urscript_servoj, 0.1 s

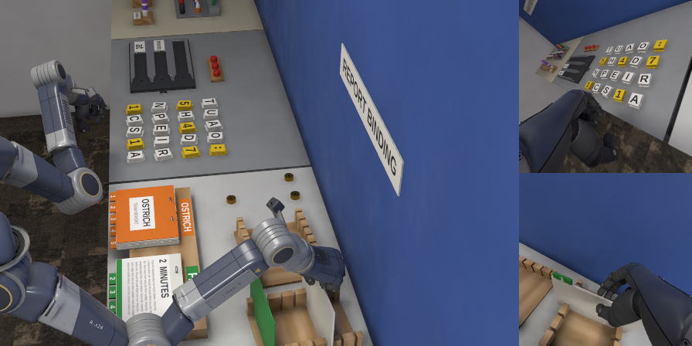R joints 17 54 -14 67 24 -79 16, 682 -225 1012, 6 33 -94, 98 -17 0, 12, tips 14 34 124, 24 60 125, 7 60 125, -10 40 66, -21 39 59. L joints 17 49 50 98 -19 -96 -35, 400 558 997, 0 0 -100, -76 -65 0, 17, tips 17 -24 106, 17 -70 107, 6 -44 74, -10 -40 66, -22 -40 59. Torso joints 610. Base. Camera 104 -1282 2135, 32 75 -58, 92 -39 0
servoj([0.2957, 0.9470, -0.2441, 1.1630, 0.4147, -1.3846, 0.2835]) # right
rq_move(224) # right
set_thumb([0.014, 0.034, 0.124]) # right
set_index([0.024, 0.060, 0.125]) # right
set_middle([0.007, 0.060, 0.125]) # right
set_ring([-0.010, 0.040, 0.066]) # right
set_little([-0.021, 0.039, 0.059]) # right
servoj([0.2985, 0.8465, 0.8692, 1.7144, -0.3348, -1.6781, -0.6083]) # left
rq_move(209) # left
set_thumb([0.017, -0.024, 0.106]) # left
set_index([0.017, -0.070, 0.107]) # left
set_middle([0.006, -0.044, 0.074]) # left
set_ring([-0.010, -0.040, 0.066]) # left
set_little([-0.022, -0.040, 0.059]) # left
set_torso([0.610])
set_base([0.000, 0.000, 0.0000])

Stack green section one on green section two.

rq_move(247) # right
set_thumb([0.015, 0.039, 0.124]) # right
set_index([0.024, 0.055, 0.125]) # right
set_middle([0.007, 0.055, 0.125]) # right
set_ring([-0.010, 0.040, 0.065]) # right
set_thumb([0.017, -0.025, 0.106]) # left
set_index([0.017, -0.069, 0.107]) # left
set_middle([0.006, -0.044, 0.073]) # left
set_ring([-0.010, -0.040, 0.065]) # left
set_base([0.000, 0.000, 0.0001])
